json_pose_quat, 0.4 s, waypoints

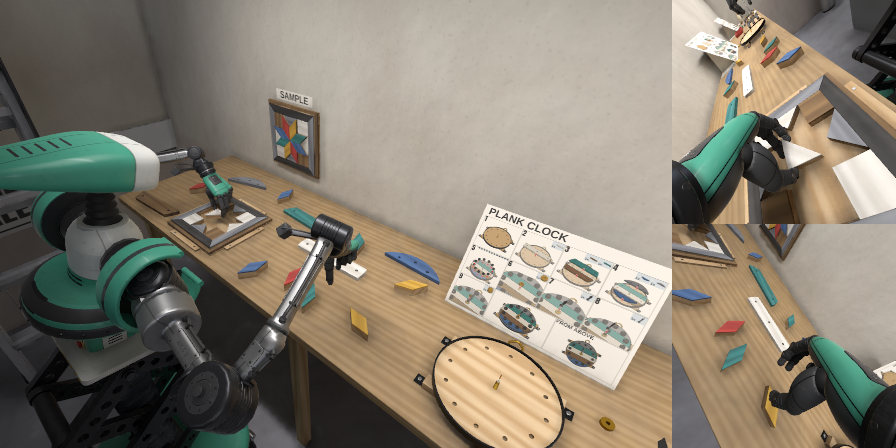R 395 -426 181, -1 0 -100, 87 49 -1, 40, tips 15 19 124, 24 74 126, 6 74 125, -10 41 66, -21 39 60. L 483 196 51, 0 0 -100, -3 100 0, 30, tips 15 -18 125, 25 -73 126, 6 -52 125, -10 -43 56, -22 -42 51. Base. Camera -97 -832 764, 64 52 -57, 64 -77 2
{"right": {"position": [0.395, -0.426, 0.181], "rotation": [0.004, -0.505, -0.863, 0.003], "gripper": 0.040, "thumb": [0.015, 0.019, 0.124], "index": [0.024, 0.074, 0.126], "middle": [0.006, 0.074, 0.125], "ring": [-0.010, 0.041, 0.066], "little": [-0.021, 0.039, 0.060]}, "left": {"position": [0.483, 0.196, 0.051], "rotation": [0.001, -0.014, 1.000, -0.002], "gripper": 0.030, "thumb": [0.015, -0.018, 0.125], "index": [0.025, -0.073, 0.126], "middle": [0.006, -0.052, 0.125], "ring": [-0.010, -0.043, 0.056], "little": [-0.022, -0.042, 0.051]}, "base": [0.000, 0.000, 0.000]}

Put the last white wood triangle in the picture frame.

{"right": {"gripper": 0.039, "thumb": [0.016, 0.019, 0.124]}, "left": {"position": [0.484, 0.199, 0.030], "rotation": [-0.009, -0.025, 1.000, -0.004], "gripper": 0.015, "thumb": [0.016, -0.027, 0.123], "index": [0.022, -0.064, 0.125], "ring": [-0.011, -0.042, 0.056]}}
